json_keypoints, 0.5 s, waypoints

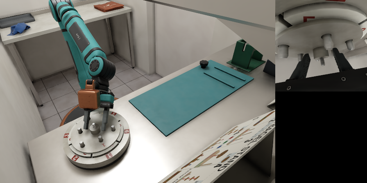R 503 -180 74, 50 -58 -64, 75 66 0, 58. Camera 982 -316 583, -64 46 -61, 63 77 -7
{"arm": {"points": [442.6, -110.7, 151.0, 473.7, -205.5, 73.9, 532.1, -154.5, 73.8]}}

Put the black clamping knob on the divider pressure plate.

{"arm": {"points": [432.7, -95.4, 201.7, 468.5, -186.4, 122.2, 523.5, -131.7, 122.1]}}
